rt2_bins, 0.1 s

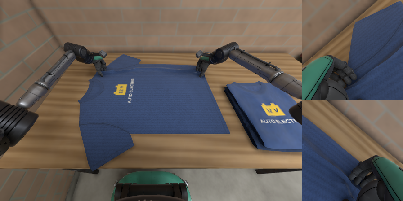R 707 -299 16, 1 1 -100, 100 0 1, 38, tips 14 19 124, 21 74 126, 4 72 125, -12 71 122, -28 69 109. L 711 298 16, 0 0 -100, -100 1 0, 38, tips 15 -19 124, 21 -72 125, 4 -71 125, -12 -71 122, -27 -76 109. Base. Head 0 42. Camera 162 0 448, 60 0 -80, 0 -100 0

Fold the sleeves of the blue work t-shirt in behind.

0 127 128 128 128 128 128 174 128 129 128 128 127 128 128 127 128 128 127 128 128 127 128 127 128 128 128 128 128 175 128 127 128 128 129 128 128 129 128 128 129 128 128 129 128 128 128 128 128 128
